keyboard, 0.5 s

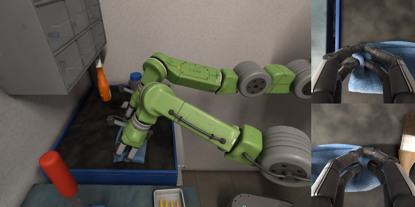R -110 463 507, -45 89 3, 4 -1 100, 0, tips 18 -4 147, 18 6 148, -18 13 148, -18 -7 146. L -119 475 354, -47 88 2, 4 0 100, 5, tips 18 9 147, 18 -11 147, -18 -13 147, -18 10 146. Camera 502, -1 61 79, 100 1 0

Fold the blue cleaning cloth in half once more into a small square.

L> w1 x5 thumb 0 -8 0 index 0 9 0 middle 0 2 0 ring 0 -2 0
